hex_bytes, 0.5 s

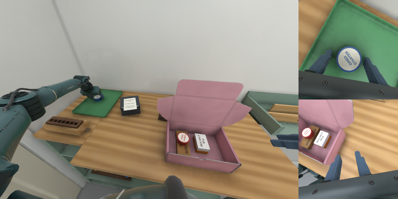R 420 298 182, -26 79 56, 91 0 42, 33. L -396 447 628, -2 89 47, 100 -1 6, 76. Base. Camera 473, 0 60 80, 100 0 0

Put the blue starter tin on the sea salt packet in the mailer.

800800800800800800B417E7801823800800800564800800800
